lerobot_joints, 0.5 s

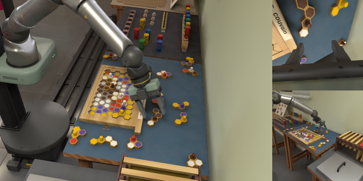R joints 17 44 -11 75 4 29 -110, 712 -319 75, 45 -30 -84, 88 -2 48, 65. Torso joints 349. Base. Camera 700 -995 779, -7 74 -67, 99 14 6
{"j1.pos": 17.2, "j2.pos": 44.4, "j3.pos": -11.0, "j4.pos": 74.8, "j5.pos": 4.3, "j6.pos": 29.0, "j7.pos": -110.5, "grip.pos": 59, "t1.pos": 348.6, "forward.pos": 0.0, "left.pos": 0.0, "turn_left.pos": 0.0}

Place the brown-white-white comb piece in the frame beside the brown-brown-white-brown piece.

{"j1.pos": 20.1, "j2.pos": 61.9, "j3.pos": -11.6, "j4.pos": 51.9, "j5.pos": -14.1, "j6.pos": 12.9, "j7.pos": -133.7, "grip.pos": 59, "t1.pos": 348.5, "forward.pos": 0.1, "left.pos": 0.1, "turn_left.pos": 0.0}
